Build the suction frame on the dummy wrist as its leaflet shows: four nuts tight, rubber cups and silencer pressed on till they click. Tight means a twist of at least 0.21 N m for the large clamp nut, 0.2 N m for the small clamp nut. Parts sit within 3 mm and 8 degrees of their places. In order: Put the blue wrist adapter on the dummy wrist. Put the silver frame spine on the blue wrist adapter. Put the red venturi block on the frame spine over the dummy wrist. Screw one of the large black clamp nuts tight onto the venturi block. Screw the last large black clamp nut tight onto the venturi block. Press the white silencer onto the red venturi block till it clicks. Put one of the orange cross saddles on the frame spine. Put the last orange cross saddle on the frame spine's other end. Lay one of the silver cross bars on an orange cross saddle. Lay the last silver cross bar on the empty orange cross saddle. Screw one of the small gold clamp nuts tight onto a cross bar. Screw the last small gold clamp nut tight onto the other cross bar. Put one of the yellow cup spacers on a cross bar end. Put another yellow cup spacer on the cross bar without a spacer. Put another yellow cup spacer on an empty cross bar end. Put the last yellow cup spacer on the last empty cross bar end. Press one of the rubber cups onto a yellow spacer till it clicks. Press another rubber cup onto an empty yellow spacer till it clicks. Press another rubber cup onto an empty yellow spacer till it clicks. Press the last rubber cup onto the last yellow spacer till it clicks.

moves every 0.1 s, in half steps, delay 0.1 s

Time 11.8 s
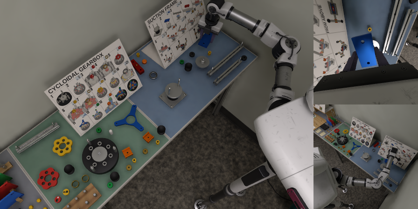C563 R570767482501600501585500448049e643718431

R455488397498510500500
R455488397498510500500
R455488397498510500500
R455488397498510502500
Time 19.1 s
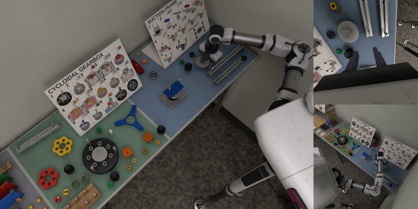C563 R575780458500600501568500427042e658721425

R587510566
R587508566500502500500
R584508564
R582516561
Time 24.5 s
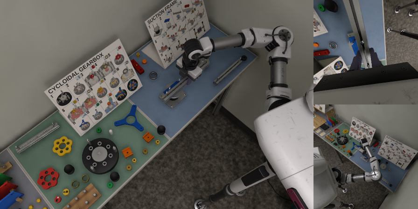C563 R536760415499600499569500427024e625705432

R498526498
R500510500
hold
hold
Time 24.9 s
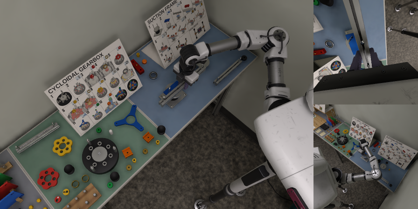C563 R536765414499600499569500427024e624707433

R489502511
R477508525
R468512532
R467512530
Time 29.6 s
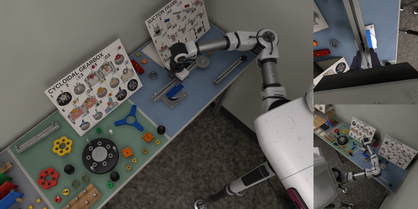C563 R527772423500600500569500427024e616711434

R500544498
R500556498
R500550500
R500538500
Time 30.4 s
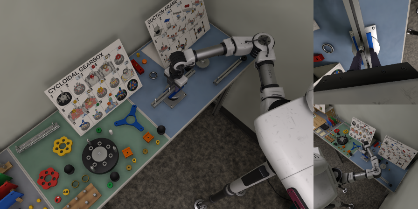C563 R527786423500600500569500427024e616719435

R500500500
R500500500500500500510
R500500500500500500508
hold
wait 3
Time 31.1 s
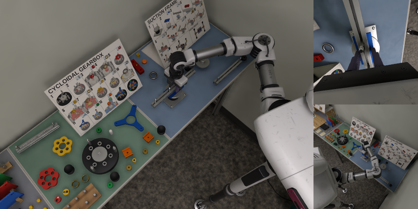C563 R527786423500600500569500427032e616719435

R500500500500500500504
hold
hold
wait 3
R502472500
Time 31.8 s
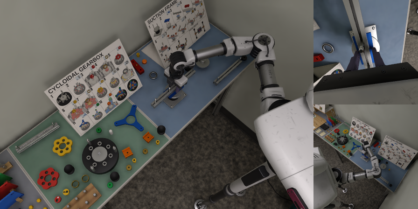C563 R527786423500600500569500427036e616719435

R500442502
R498414504500498500500
R493402507500494500509
R478410521500482502500
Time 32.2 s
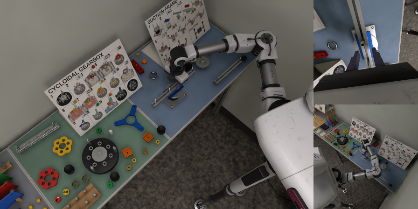C563 R527773423499600500570500428036e616711434

R464430535502470504500
R455458542505464505500
R451478542505462505500
R451494544505462505500
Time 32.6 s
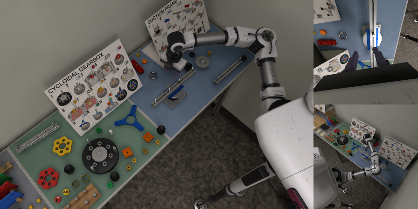C563 R519760430496600501583504444045e610709433

R451500544505462505500
R453506544507462505500
R455510542507462505500
R455514542509462505500
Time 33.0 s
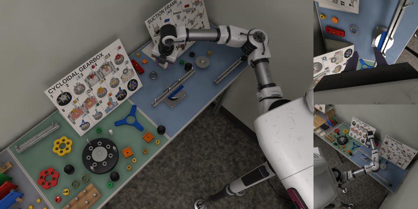C563 R508761441492600503596509472045e602711433

R456518540509462505500
R458522537509462505500
R460526537507462505500
R462530537509462505500
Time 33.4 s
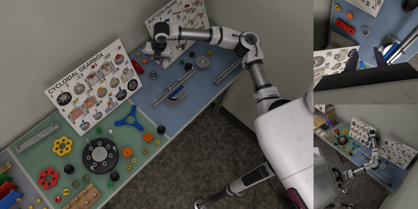C563 R500765449488599506599512500045e595715432

R462534537509462505500
R464536535511462505500
R464538535510462503500
R466540534510462503500
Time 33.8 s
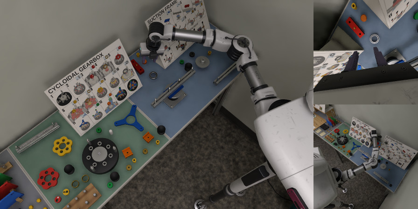C563 R493772455484598508596514525045e589720431

R466542534510464503500
R466544534513464505500
R466542532512464503500
R468548532510466503500
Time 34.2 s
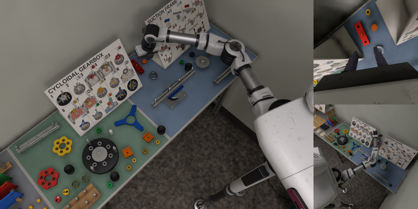C563 R486780462479597510586513550045e583726430

R467552530510470503500
R474554521506482501500
R481548512504492502500
R491530505
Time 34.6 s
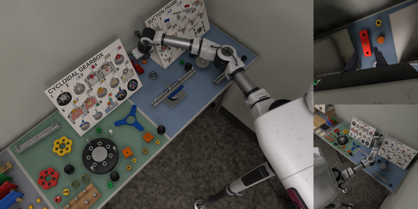C563 R480792468477597511575510565045e577732427

hold
R500500500500500500500
hold
hold
R496522502
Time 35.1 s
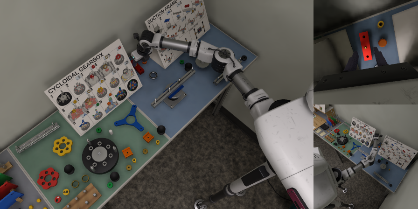C563 R479794468476596512575510566045e576733427

R491544507500502500500
R489556507
R489548507
R494528503
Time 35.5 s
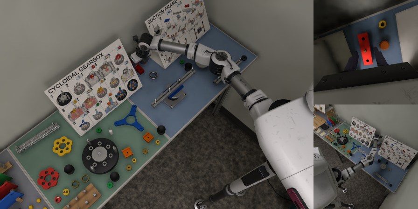C563 R478802469477597512575510565045e572737424

R498508502
hold
R500500500500500500460
R500500500500500500460
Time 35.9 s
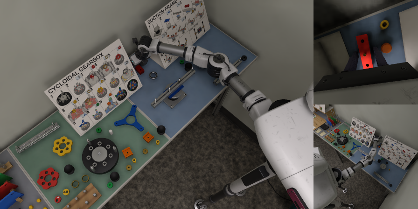C563 R477804470477596512575510565045e572738424

R500500500500500500460
R500500500500500500461
hold
hold
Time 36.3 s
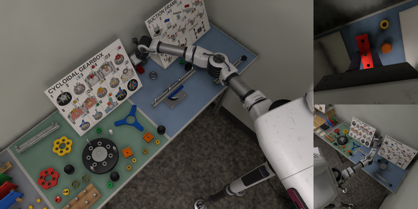C563 R477804470477596512575510565029e572738424

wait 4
R506476497
R513448492
R523416489500504500500
R528406482500510500500
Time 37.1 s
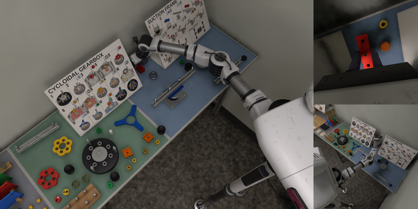C563 R479798469477596512576510565029e577733427

R532416478498522498500
R535438474498532498500
R533456472498538498500
R531468474498538498500
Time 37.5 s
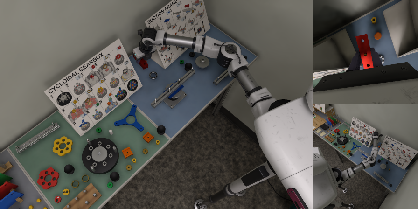C563 R486782464480597516586510551029e585724430

R529472474498538496500
R531474474498538496500
R529474472500538498500
R529474474500538498500
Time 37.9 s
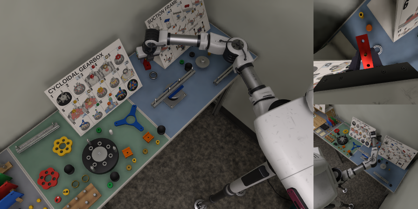C563 R492777458486597519596509525029e589719431

R529474474500538496500e510484501
R529474472498538496500
R529474472498538496500
R529472474500538498500
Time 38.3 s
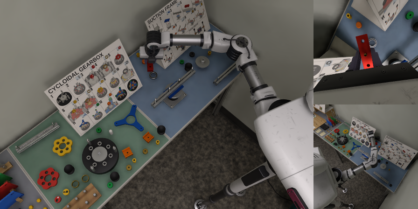C563 R498771453494597522600507498029e591715431

R529474474500538498500
R529474474500538496500
R529474472500538496500
R529474470500536496500
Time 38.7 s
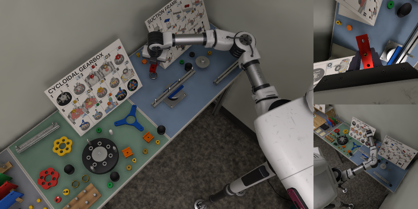C563 R504766447502598522596505471029e593711431

R531474472500536496500
R531474472500538496500
R529474472502538496500
R527476473502536496500
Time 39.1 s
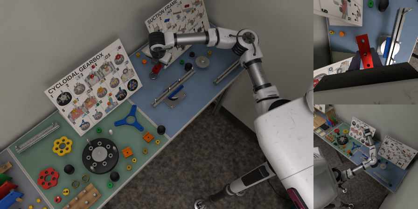C563 R510761441510597521584503446029e594706430

R525486477500532496500
R522500481500528496500
R514520486500518498500
R507532491500508500500
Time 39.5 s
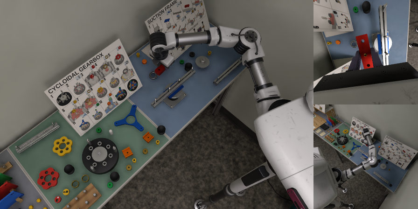C563 R515759437516597518571501429029e595705430

R502526498500504500500
R500510500
hold
hold
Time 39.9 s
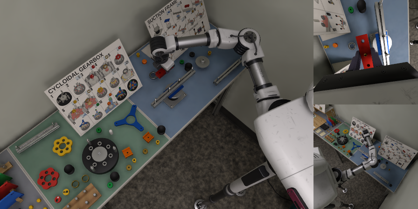C563 R515764436517597518569501427029e595707431

R516504482
R532512466500498500500
R543514455
R543514455
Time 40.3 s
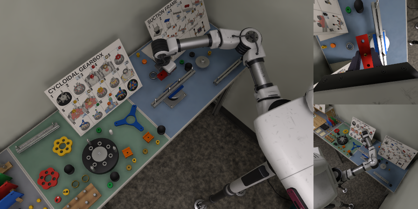C563 R519765432517597518569502428029e600707432

R541514457500500498500
R534512464
R521506477
hold
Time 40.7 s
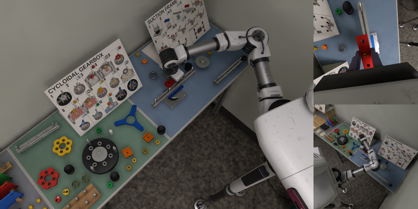C563 R527768423517597518570501428029e604707432

hold
hold
R500502500
R500504502
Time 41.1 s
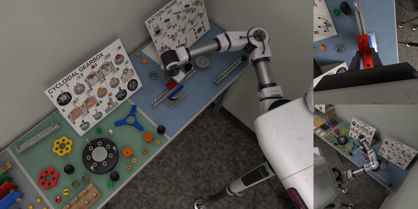C563 R527768423517597518569501428029e604707432

R500508502
R500512500
R500514500
R500514500
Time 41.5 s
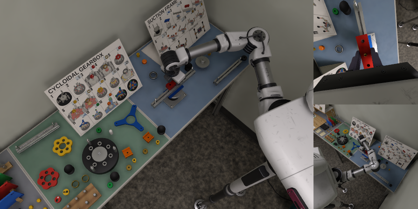C563 R527770423517597518569501428029e604708433

hold
hold
hold
R500518500e500516504
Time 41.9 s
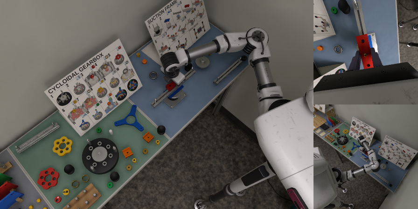C563 R527772423517597518569501428029e604708433

R500536500
R500540500
R500528500
R500514498
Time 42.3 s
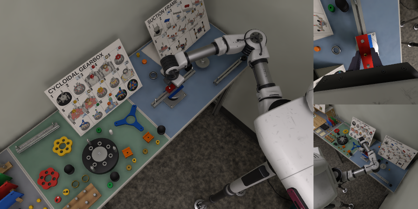C563 R527778423517597518569501428029e604713434

hold
hold
R500504500500500500510
R500502500500500500513
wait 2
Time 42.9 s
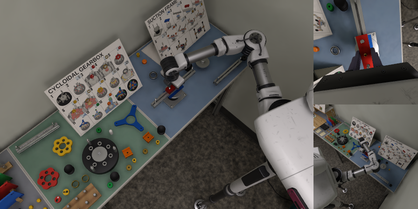C563 R527779423517597518569501428029e604713434

hold
R500500500
hold
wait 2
R496474497
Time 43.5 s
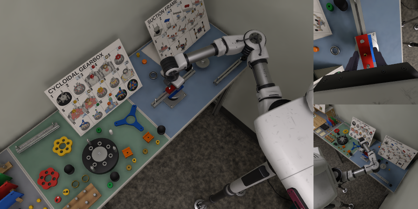C563 R527779423517597518569501428042e604713434

R491446491
R485420492500498500500
R480412502498494498504
R481432541496484498500
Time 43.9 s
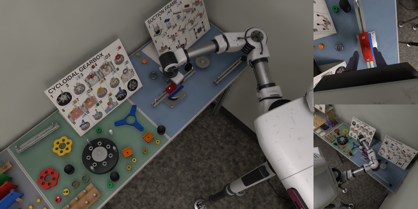C563 R524762423517597518572500430042e602706432

R483462579494472499500
R490490602492466499500
R499504605492464499500
R512516599492464499500
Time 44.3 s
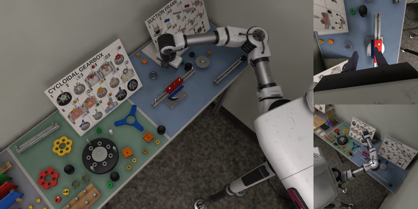C563 R523760443514598516586496449046e604707432

R525524594492462501500
R537530588492462501500
R547534585492464501500
R552538580490464501500
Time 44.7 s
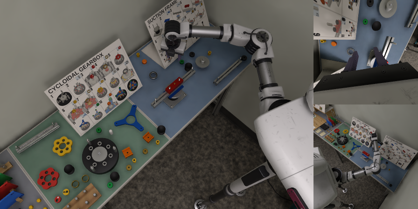C563 R529766459510599513596494471046e611712434

R558542578490464503500
R561544575490464503500
R563546573490464503500
R563544571491464505500
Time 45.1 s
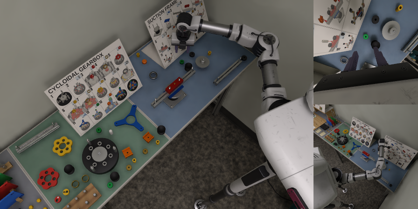C563 R542775475505600507600495497046e621719435

R563546571491464505500
R558550565493468505500
R551558556492472503500
R535562538494480503500
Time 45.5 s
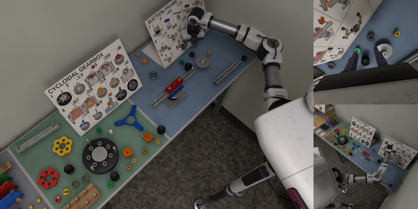C563 R554785488501600501598499520046e627726435

R521564524498488502500
R509560511
R504550503
R500530500500500500500
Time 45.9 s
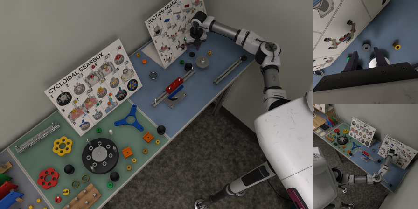C563 R557798491500600500597500525046e628732435

hold
hold
hold
R500512500
R502524500
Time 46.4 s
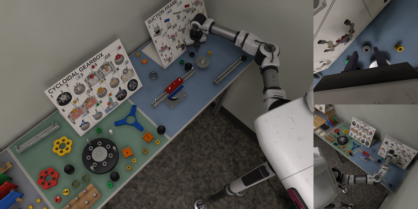C563 R557799491500600500597500526046e627733435

R504530500
R504526502500502500500
hold
R500506500
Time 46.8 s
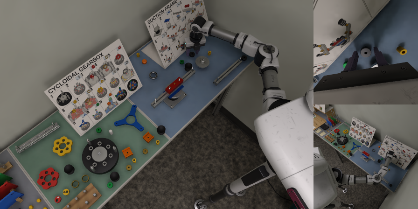C563 R558805491500600500597500525046e627736435

hold
R500500500500500500460
R500500500500500500460
R500500500500500500460
hold
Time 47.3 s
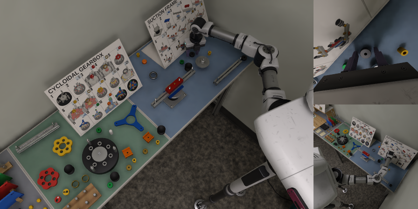C563 R558805491500600500597500525034e627736435

R500500500500500500466
hold
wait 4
R498472498500498500500
R493444495500496500500
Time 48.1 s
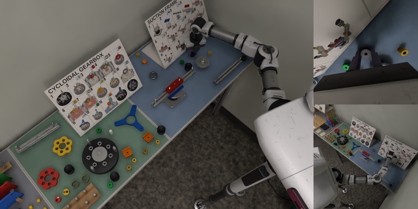C563 R558805491500600500597500525028e627735435

R473422479500484500500e492470503
R455418463500472498500
R442418453500464498500
R439418449500462500500
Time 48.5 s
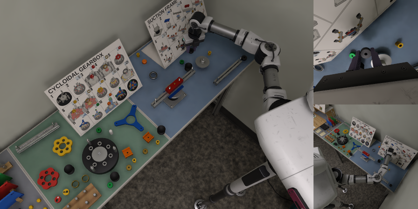C563 R551789486500600500593499538028e625728435

R437420445500460500500
R439422443500460500500
R444430438498460500500
R449440432498462500500
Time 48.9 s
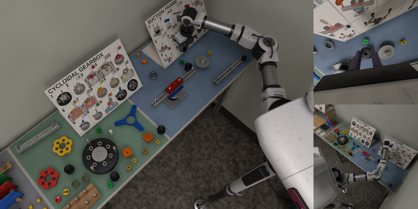C563 R539773475500600501578499563028e619720435

R455450425500462500500
R457458414500460500500
R465468408500460500500
R470478403498462500500
